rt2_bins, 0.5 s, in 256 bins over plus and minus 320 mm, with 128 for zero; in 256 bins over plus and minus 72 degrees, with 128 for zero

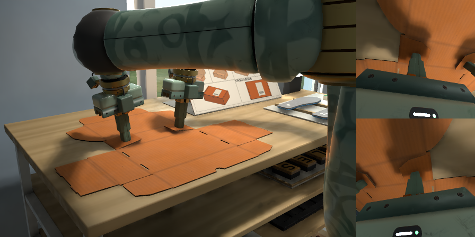R 608 -15 21, 1 14 -99, -9 -99 -14, 0. L 623 152 21, -1 -14 -99, -8 -99 14, 0. Base. Camera -51 585 322, 71 -64 -31, -67 -74 0

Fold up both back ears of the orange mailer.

0 126 109 146 125 129 128 255 130 147 146 130 128 128 255 128 128 128
